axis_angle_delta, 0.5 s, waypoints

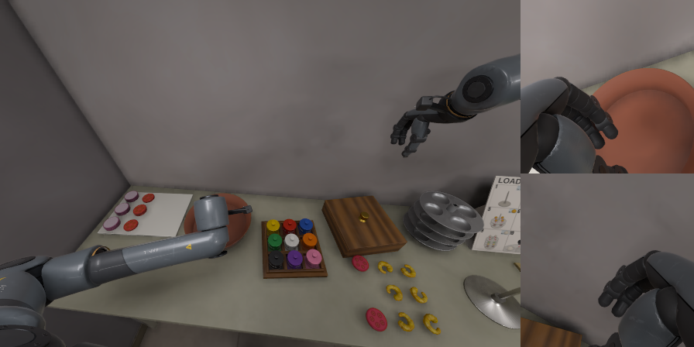R 618 -317 433, 0 0 -100, 100 -3 0, 42, tips 17 18 123, 26 77 124, 6 77 124, -13 40 66. L 476 197 173, 0 -1 -100, -87 -50 0, 29, tips 17 -24 124, 26 -69 124, 6 -69 125, -13 -40 67. Base. Camera 133 12 724, 73 10 -67, 14 -99 0

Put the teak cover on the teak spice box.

right position: 0.5 -1.4 -12.3; rotation: 0.35 -0.89 -0.30 0.1; gripper: 4.6; thumb: 0.0 -0.3 0.0; index: 0.0 0.1 0.0; middle: 0.0 0.1 0.0; ring: 0.0 0.0 0.0
left position: -1.1 2.3 -0.1; rotation: 0.00 0.02 1.00 0.5; gripper: 2.9; thumb: 0.0 0.0 0.0; index: 0.0 0.0 0.0; middle: 0.0 0.0 0.0; ring: 0.0 0.0 0.0
base: 0.0 0.0 0.0
